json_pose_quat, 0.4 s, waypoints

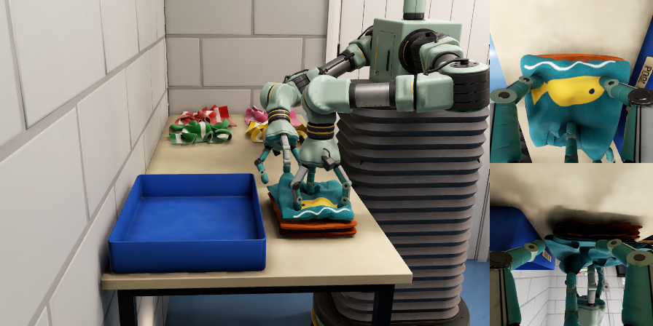R 447 342 78, -2 71 -71, -88 32 35, 75, tips 0 -53 144, 44 23 144, -30 17 146. L 394 495 70, 0 0 -100, 85 53 0, 100, tips 0 56 146, 48 -28 147, -55 -32 147. Base. Camera 619 1540 506, -6 -95 -31, -100 6 1
{"right": {"position": [0.447, 0.342, 0.078], "rotation": [0.186, -0.476, 0.792, 0.333], "gripper": 0.075, "thumb": [0.000, -0.053, 0.144], "index": [0.044, 0.023, 0.144], "middle": [-0.030, 0.017, 0.146]}, "left": {"position": [0.394, 0.495, 0.070], "rotation": [0.001, -0.487, -0.873, -0.002], "gripper": 0.100, "thumb": [0.000, 0.056, 0.146], "index": [0.048, -0.028, 0.147], "middle": [-0.055, -0.032, 0.147]}, "base": [0.000, 0.000, 0.000]}

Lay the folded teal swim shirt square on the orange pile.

{"right": {"position": [0.439, 0.310, 0.103], "rotation": [0.154, -0.488, 0.814, 0.276], "gripper": 0.061, "thumb": [0.000, -0.037, 0.147], "index": [0.031, 0.019, 0.147], "middle": [-0.031, 0.019, 0.147]}, "left": {"rotation": [0.000, -0.488, -0.873, 0.003], "gripper": 0.101, "middle": [-0.054, -0.032, 0.146]}}
